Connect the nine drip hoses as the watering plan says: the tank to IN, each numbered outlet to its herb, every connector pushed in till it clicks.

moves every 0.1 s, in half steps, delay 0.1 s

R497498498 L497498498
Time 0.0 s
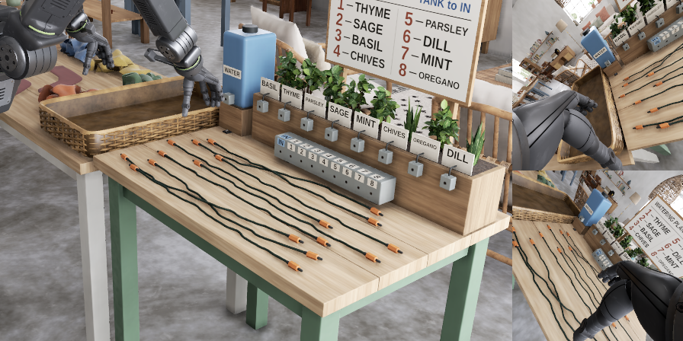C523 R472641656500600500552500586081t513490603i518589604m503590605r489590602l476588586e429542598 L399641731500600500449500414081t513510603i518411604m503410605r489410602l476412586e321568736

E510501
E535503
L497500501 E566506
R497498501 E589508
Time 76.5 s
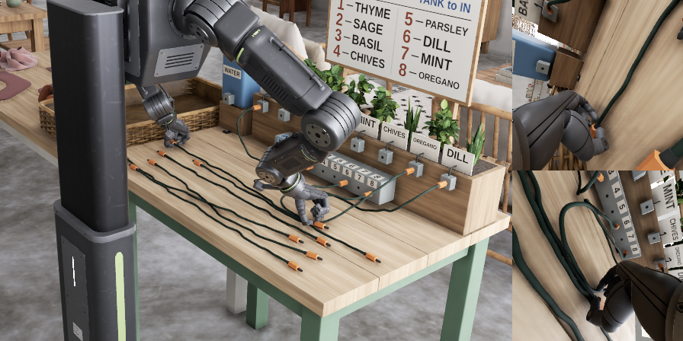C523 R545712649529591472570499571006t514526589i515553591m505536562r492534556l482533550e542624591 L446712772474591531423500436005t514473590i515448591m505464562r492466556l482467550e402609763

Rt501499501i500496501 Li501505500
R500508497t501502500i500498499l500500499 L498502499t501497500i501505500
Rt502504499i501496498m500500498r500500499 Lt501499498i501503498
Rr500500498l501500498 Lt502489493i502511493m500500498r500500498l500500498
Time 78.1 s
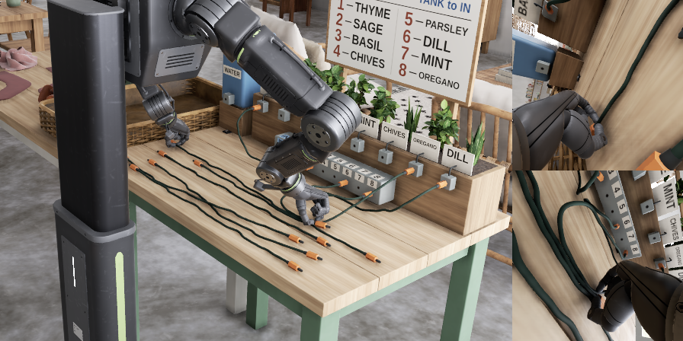C523 R545712649529591472570499571002t514529589i515550590m505536560r492534553l482533548e542624591 L446712772474591531423500436000t515468589i516454591m506463553r492466548l482466544e402609763

Lt503480486i504519486r499499499l500499499
hold
hold
hold
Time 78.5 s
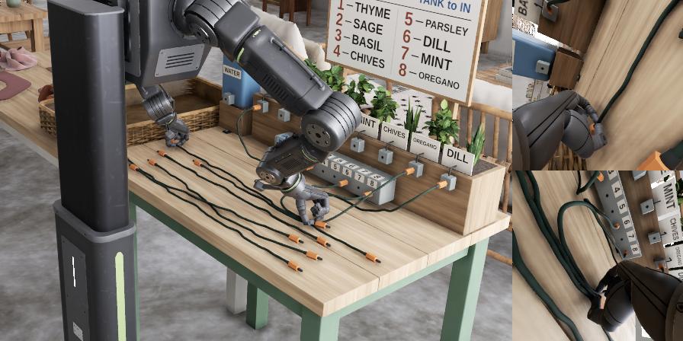C523 R545712649529591472570499571002t514529589i515550590m505536560r492534553l482533548e542624591 L446712772474591531423500436000t515468589i516454591m506462553r491465547l482465543e402609763

hold
hold
hold
hold
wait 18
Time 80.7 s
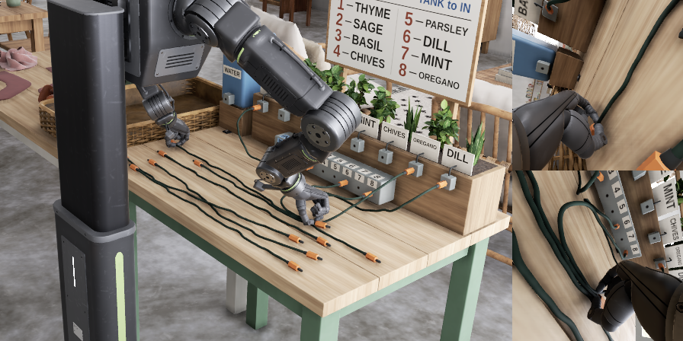C523 R545712649529591472570499571002t513529589i516549590m505536560r492534553l482533548e542624591 L446712772474591531423500436000t515468589i516454590m506462553r491465547l482465542e402609763

hold
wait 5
R498502499 L498496499
R498496499 L498490499
R498486499 L501480498t503481487i504518487r500499499
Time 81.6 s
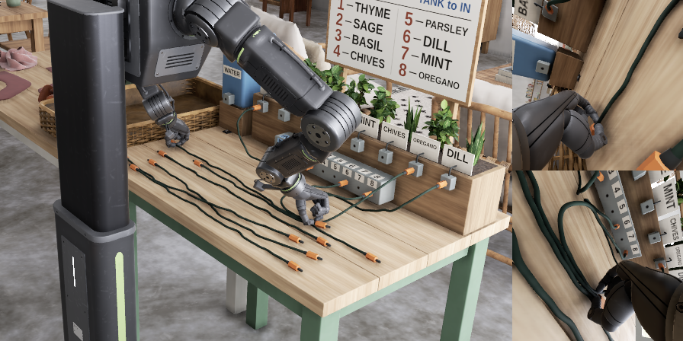C523 R545712649529591472570499571001t513529589i516549590m505536560r492534553l482533548e542624590 L446712772474591531423500436000t515468590i516454590m506462553r491465547l482465542e402609763

R494474500t501502500i500498500 L504470495t502485491i503514491m500499499
R491460505t501503499i500497499r500501499l500500499 L507460488t501490495i502510495r500499499
R483450511t501503499i501497499m500500499e512484502 L510450482
R483454511t501504499i501496499 L511454483
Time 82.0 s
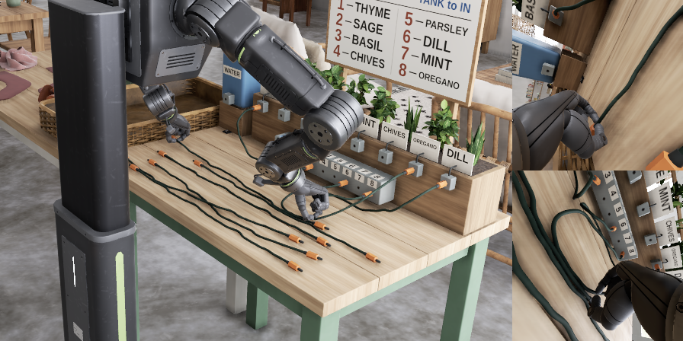C523 R545708649529591472570500572000t515531589i516547590m505536559r492534553l482533548e543623589 L447708771474591531423500436000t515468590i516454591m506462552r491464546l482465542e399607763

R489472507t500502502i500499502m500500503r500499503l500500503 Lt502487492i503512493m500501500
Ri499498503 L504490495t502485491i503514492
Rt499502502l500500502 L500498497t501489494i502510495
Rt500502500i500499500
